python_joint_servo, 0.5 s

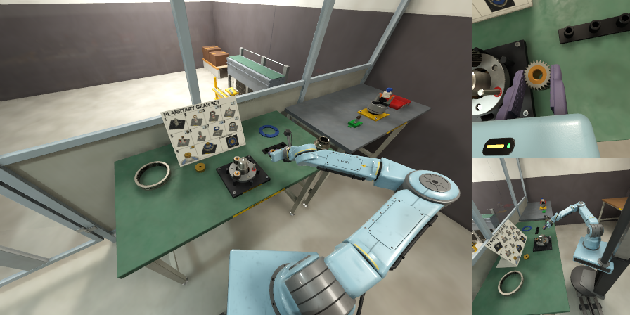R joints 63 77 86 124 65 -43 68, 608 -3 119, 72 39 -58, 48 -88 0, 34. Torso joints 544. Base. Head 2 46. Camera 21 187 673, 70 2 -72, 3 -100 0
arm.servo_j([1.094, 1.340, 1.493, 2.160, 1.142, -0.759, 1.192])
arm.gripper.move(0.034)
torso.move(0.544)
base.move(0.000, 0.000, 0.000)
head.move(0.028, 0.801)

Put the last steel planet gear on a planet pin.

arm.servo_j([1.023, 1.273, 1.498, 2.227, 1.266, -0.567, 0.942])
arm.gripper.move(0.001)
